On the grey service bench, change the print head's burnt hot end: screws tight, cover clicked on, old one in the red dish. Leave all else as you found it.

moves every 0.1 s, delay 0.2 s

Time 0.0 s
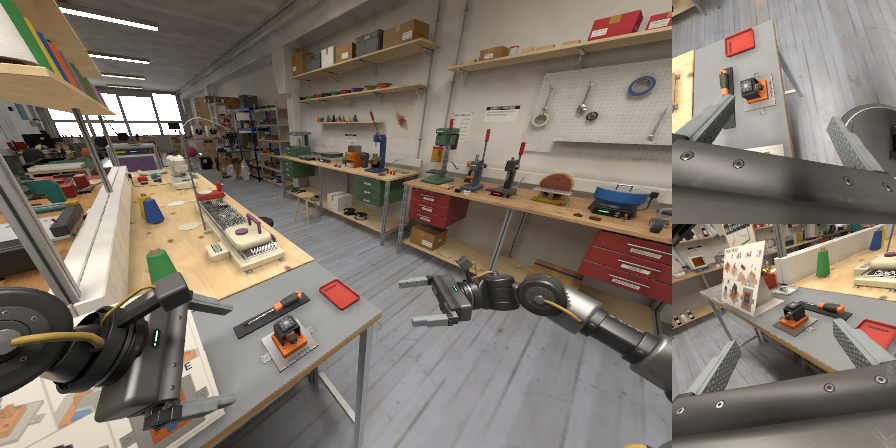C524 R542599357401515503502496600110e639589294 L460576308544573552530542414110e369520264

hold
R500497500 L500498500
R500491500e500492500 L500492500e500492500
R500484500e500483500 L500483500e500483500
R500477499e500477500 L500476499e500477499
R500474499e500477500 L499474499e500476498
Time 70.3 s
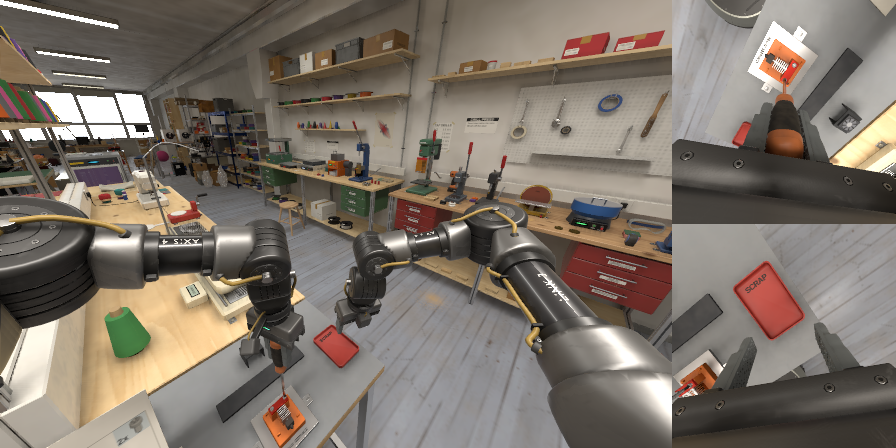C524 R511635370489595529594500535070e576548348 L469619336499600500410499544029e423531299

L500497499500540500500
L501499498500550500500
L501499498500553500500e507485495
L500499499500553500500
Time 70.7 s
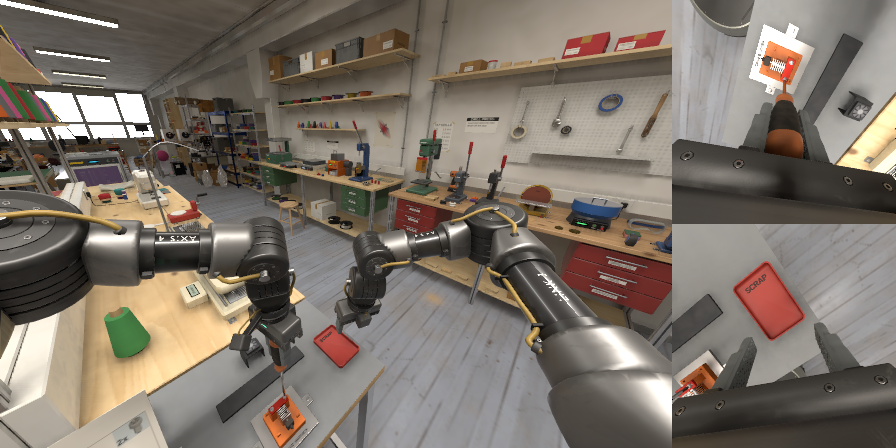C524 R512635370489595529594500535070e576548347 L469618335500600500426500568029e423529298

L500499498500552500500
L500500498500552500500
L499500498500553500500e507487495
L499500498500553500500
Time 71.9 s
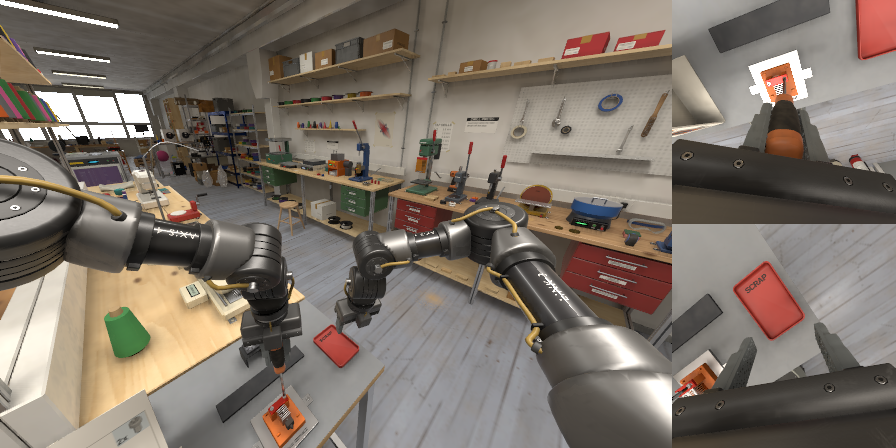C524 R511634370489595529594500535070e576548348 L468618334500600500599500513029e429517294

L499500501500549500500
L499503500500531500500
L499505500500509500500
L500504499500481500500
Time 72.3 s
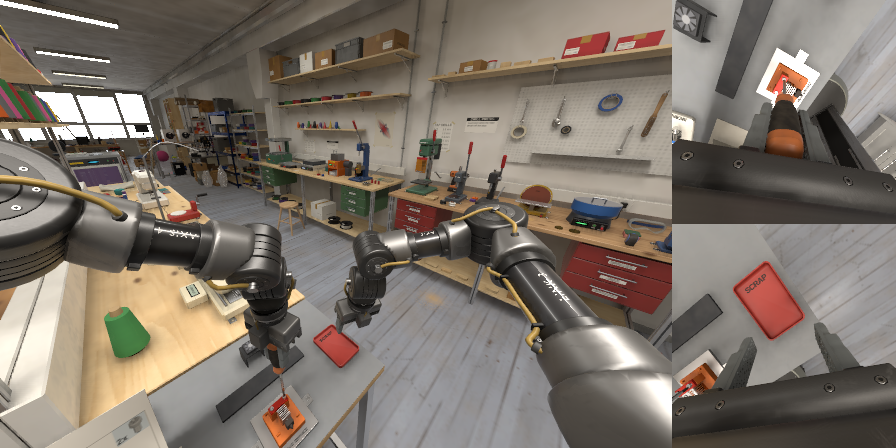C524 R511634370489595529594500535070e576548348 L468618334500600500582500442029e429517293

L501502499500459500500
L501502499500449500500
L501502500500444499500
L501502500500443499500
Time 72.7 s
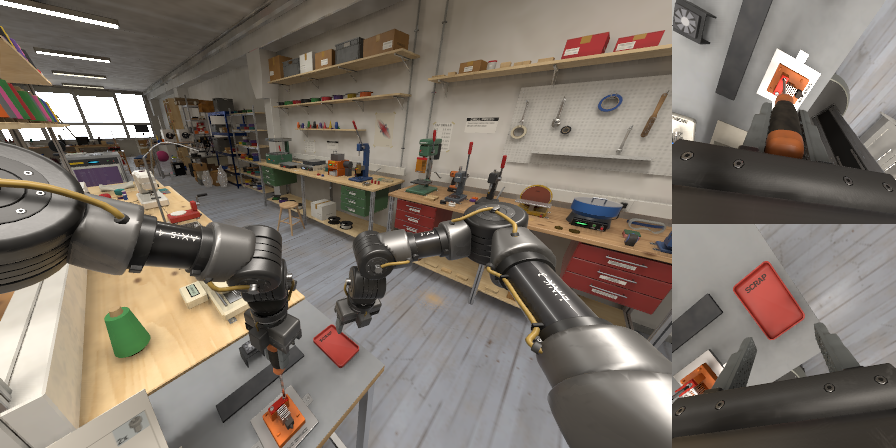C524 R511634370489595529594500535070e576548348 L468619334499600500585501448029e428518294

L501502500500440500500
L501502500499440500500
L501502500500441499500e494513505
L501502501500442499500e495509503
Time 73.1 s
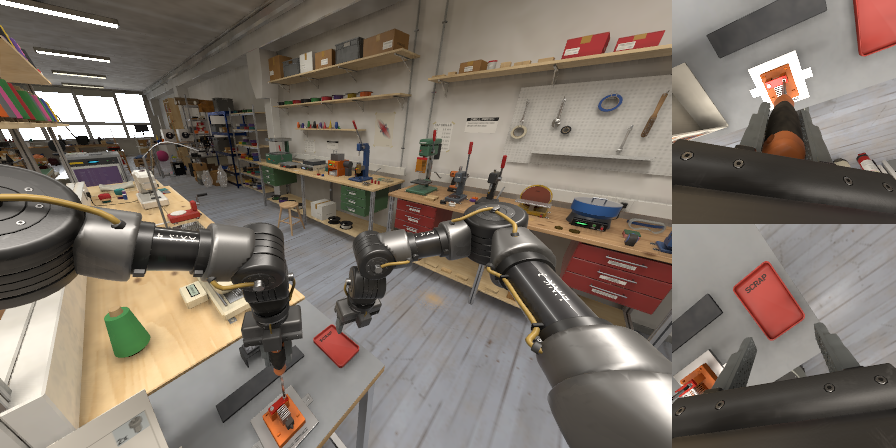C524 R511634370489595529594500535070e576548348 L468619334499600500599500517033e425524297

L500502501500442500500
L500502501500441500500
L500502502500442500500e496513504
L499502502500443500500e500504502
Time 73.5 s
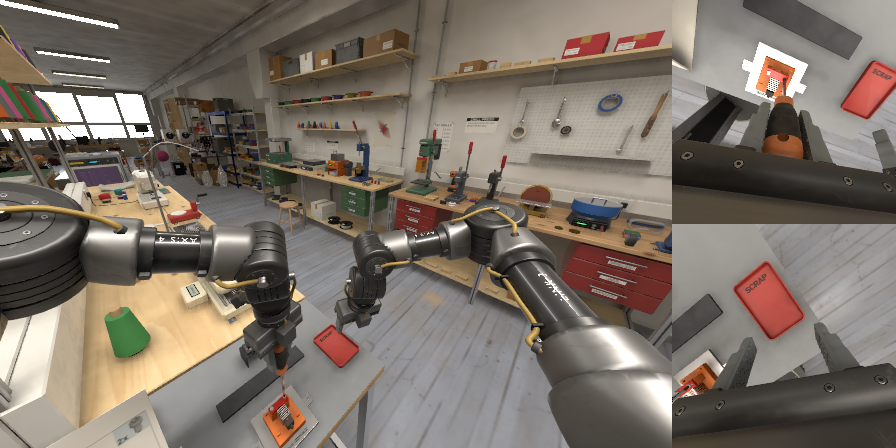C524 R511634370489595529594500535070e576548348 L469619334500600500559500580033e424528298

L499502502500442500500
L498502501500442501500e502501501
L498502501499442501500e502503501
L498501501499443501500e502501500
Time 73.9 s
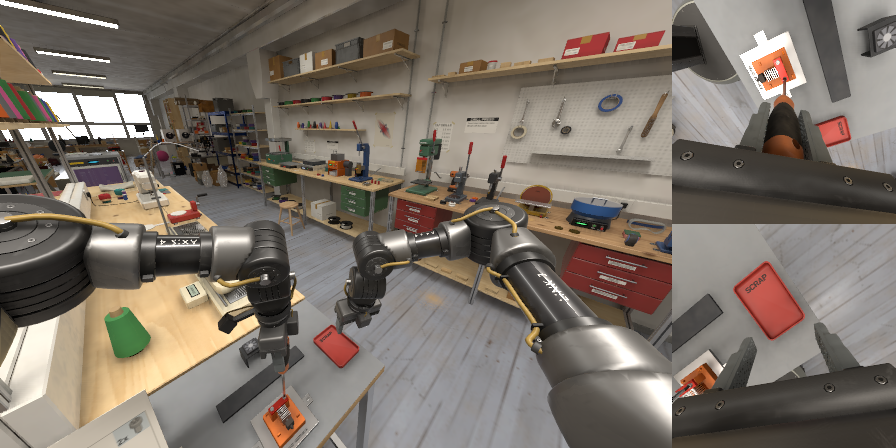C524 R511635370489595529594500535070e576548348 L469619335500600500479500598033e422531299

L498501501499446500500e502502501
L499501500500465500500
L500501500500483500500
L500501500
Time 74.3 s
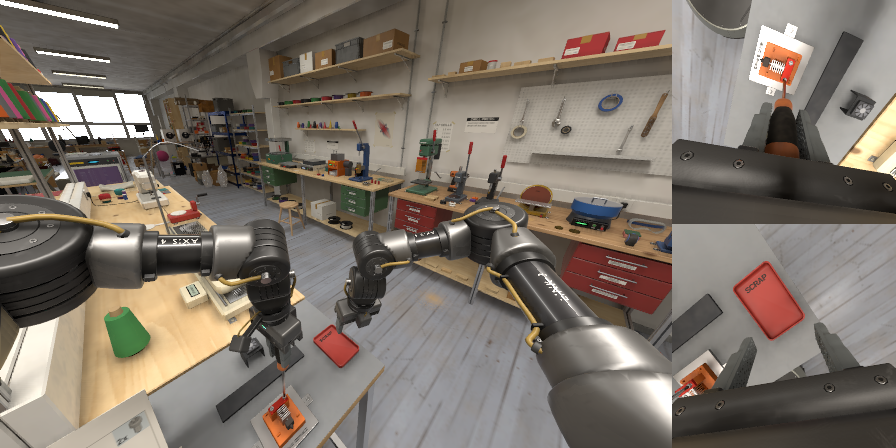C524 R511634370489595529594500535070e576548348 L469619335500600500423500563029e423530299

hold
hold
L500498500
L498495498499498500500
L489494489499505500500
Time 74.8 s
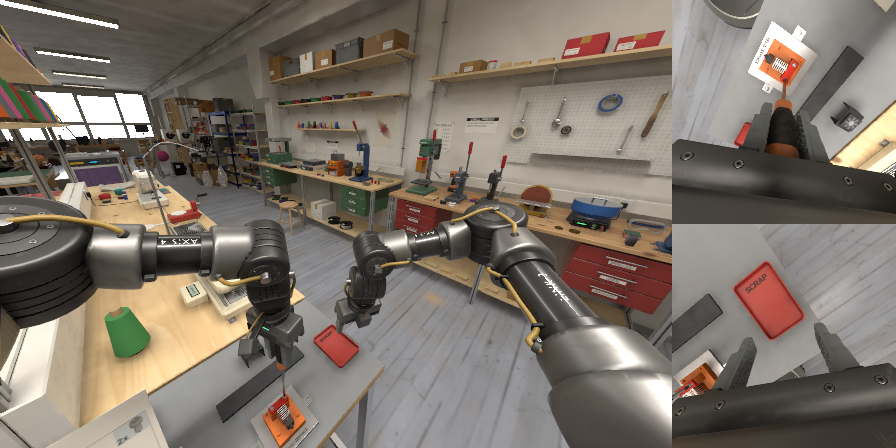C524 R511634370489595529594500535070e576548348 L469619336500600500412500547029e423531299

L480494479500515500500
L481495480500532501500
L491499489499546501500e498486494
L499500497499552501500e506486496
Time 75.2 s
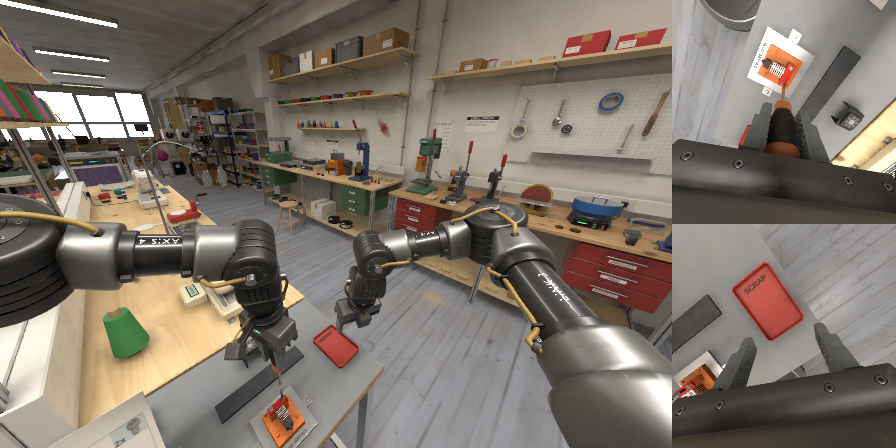C524 R511635370489595529594500535070e575548347 L464618331501600501416500555029e416529296

L503500500500553500500
L502501499500553500500
L499500498500554500500e506487495
L498500497500554500500
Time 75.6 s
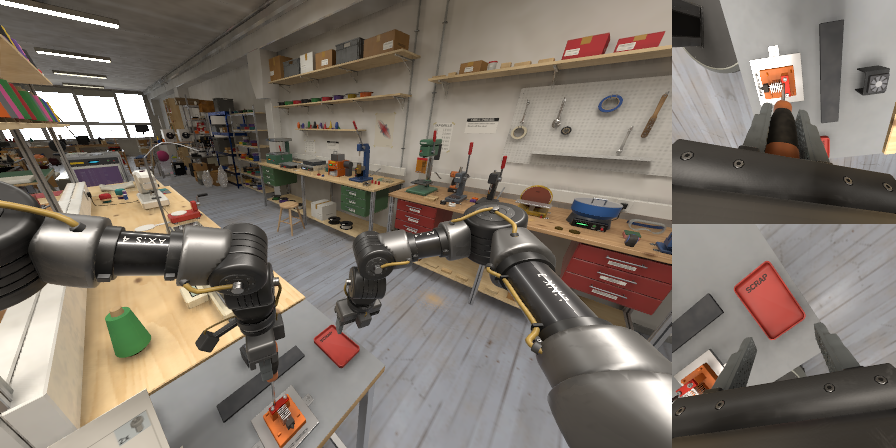C524 R511635370489595529594500535070e576548348 L463618329500600500471500596029e416524295

L498499497500555500500
L499500498500554500500
L499500499500553499500e506488495
L499500500500553499500
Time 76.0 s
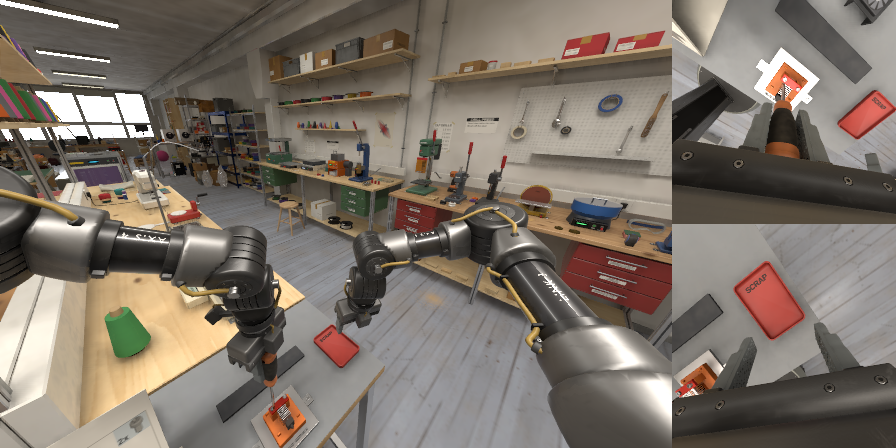C524 R512634370489595529594500535070e576548348 L463618328499600500547500588029e419520294

L498499500500553500500
L498500499500554500500
L498500499500553500500
L498500500500554500500e503496498
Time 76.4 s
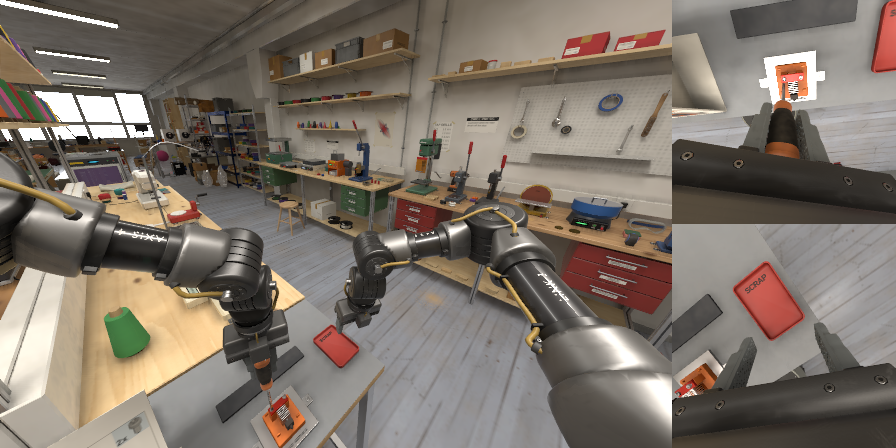C524 R511635370489595529594500535070e576548347 L462618328500600500595500530029e422515292

L499500501500554500500
L499500501500553499500e498501500
L499500501500554499500
L499500501500554500500e498502501
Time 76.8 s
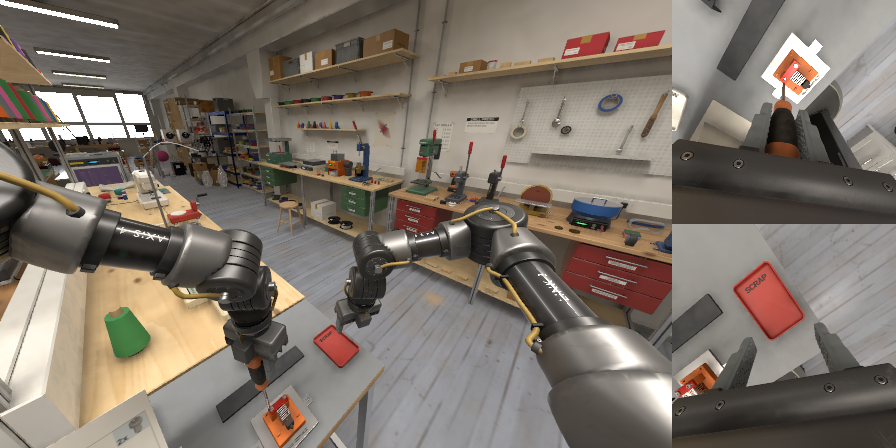C524 R511635370489595529594500535070e576548348 L461618328499600500593500464029e424513291

L499500501500554500500
L500500501500554500500e499503502
L500500502500551500500
L500503501500532500500
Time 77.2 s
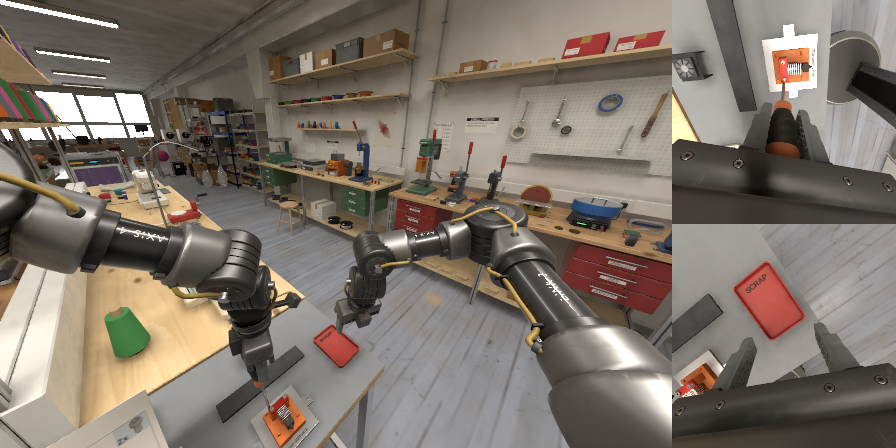C524 R512634370489595529594500535070e576548348 L461619329500600500533500406029e424513291

L500505500500509500500e497508504
L500505499500480500500e488515506
L500502498500458499500
L500501498500446499500
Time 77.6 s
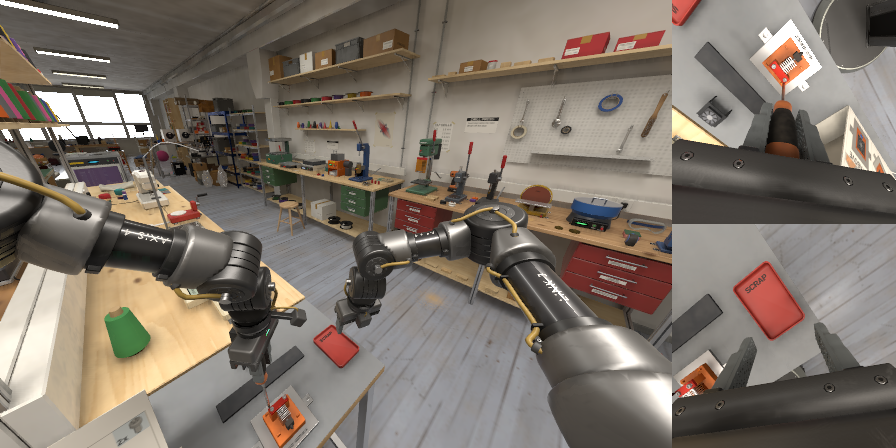C524 R511635370489595529594500535070e576548348 L461620329499600500487500401029e424514292

L501501498499444499500
L501501498499444499500
L502501498500444499500
L502501498501444500500
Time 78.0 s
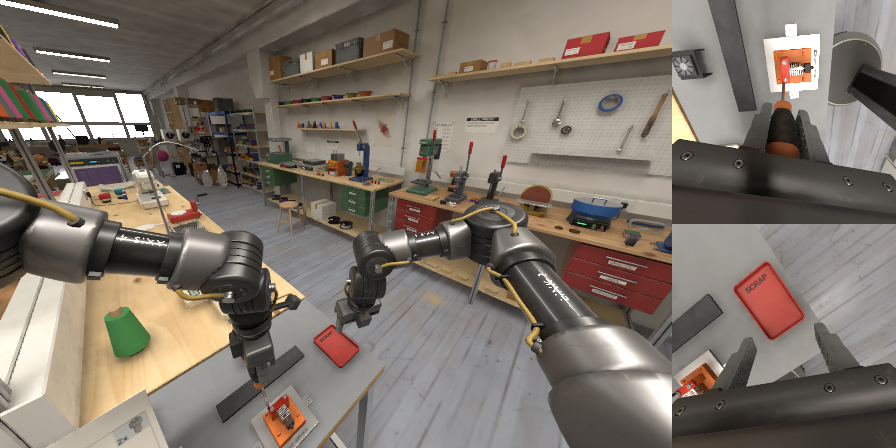C524 R512634370489595529594500535070e576548348 L461620329499600500552500415029e419520294

L502501499500445500500e495509503
L502501499500444499500
L502501499500444499500e495508502
L503501499500444499500
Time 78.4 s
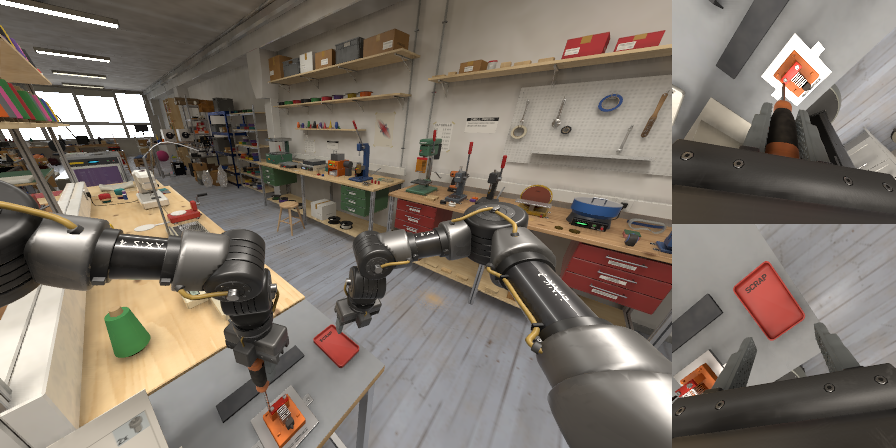C524 R512634370489595529594500535070e576548348 L461620328499600500598501478029e416524295

L503501500500445499500
L502501501500444499500e496510503
L501501502500444500500
L502501502500444500500e501502501
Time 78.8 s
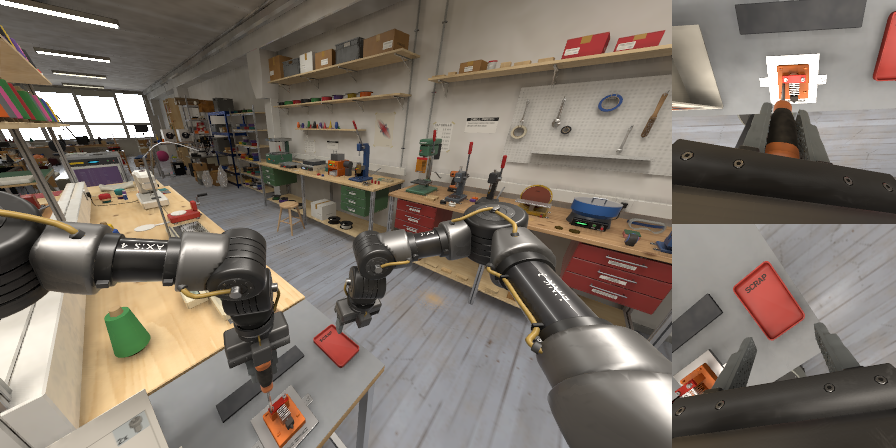C524 R511634370489595529594500535070e576548348 L462620328499600500584501555029e414528297

L501501501501444500500
L501500502501445500500e502498500
L500500502500444500500e501499500
L500500502500444500500e503498500
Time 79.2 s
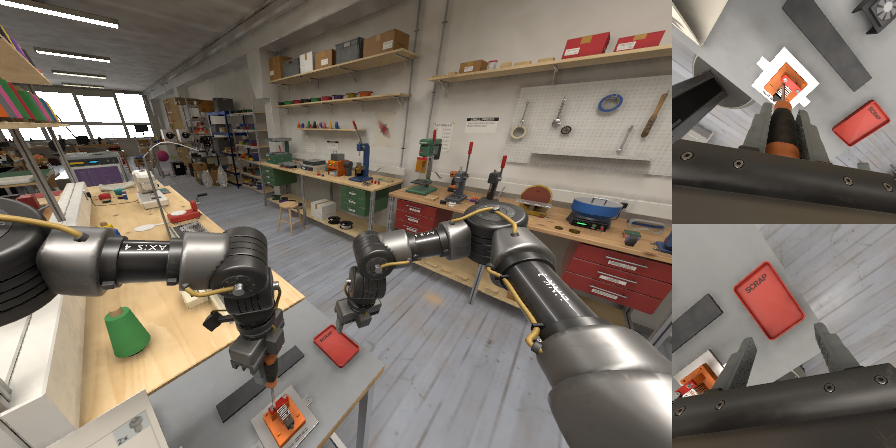C524 R511634370489595529594500535070e576548348 L463620329500600500519500598029e414530297

L499500502500444500500e501500500
L498500502500445501500
L498500501500449501500e500500500
L498500500500466500500
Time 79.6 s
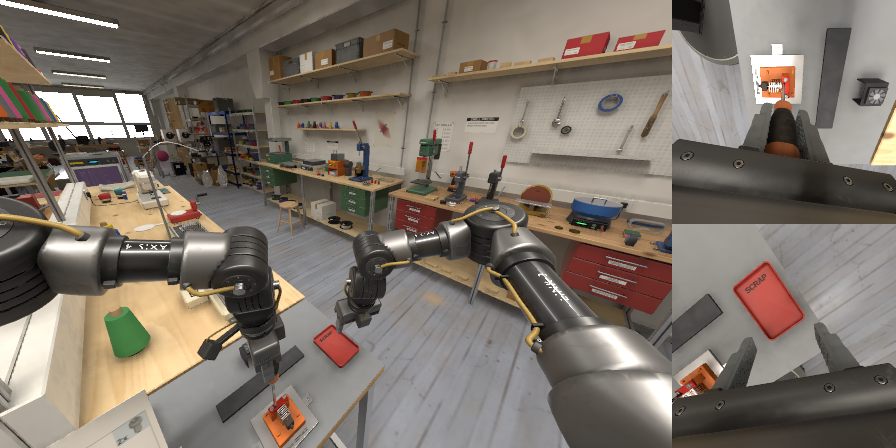C524 R511634370489595529594500535070e576548348 L463620329500600500450500587029e415530297

Le502495499
L500500500
hold
hold
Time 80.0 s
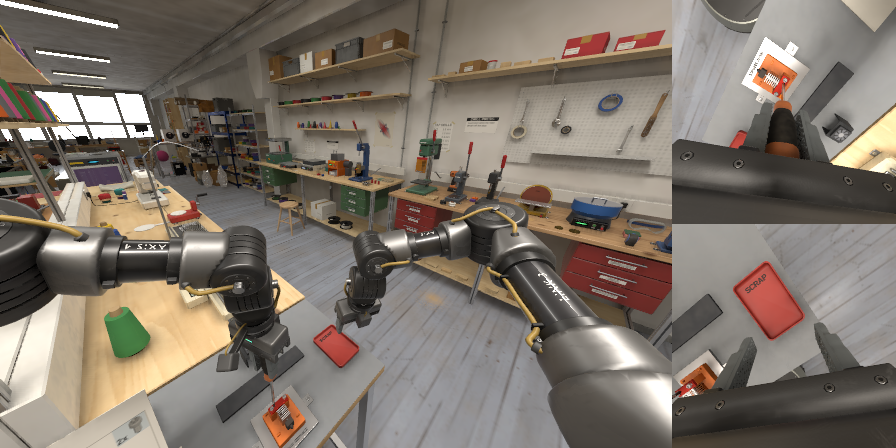C524 R511634370489595529594500535070e576548348 L462620330500600500410500544029e414530297

hold
hold
L500501500
hold
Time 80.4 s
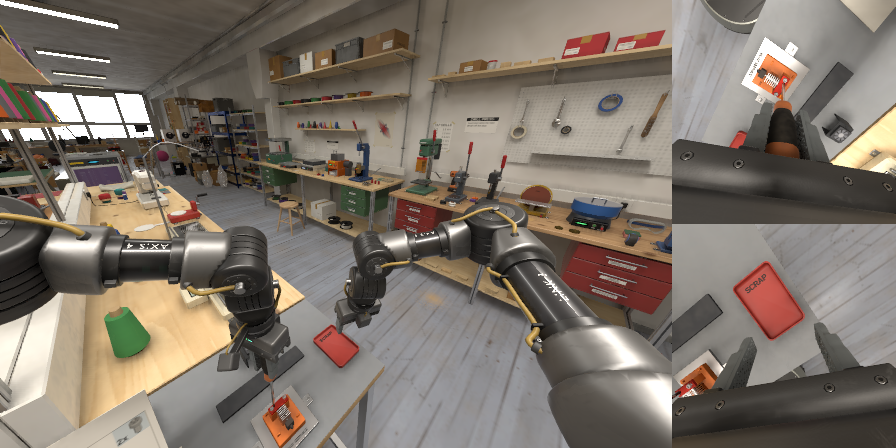C524 R511635370489595529594500535070e576548348 L462620330500600499410500544029e415529297

hold
L500497500
L500492500
L500485500
L500481500501503500500
L498480499505518496500
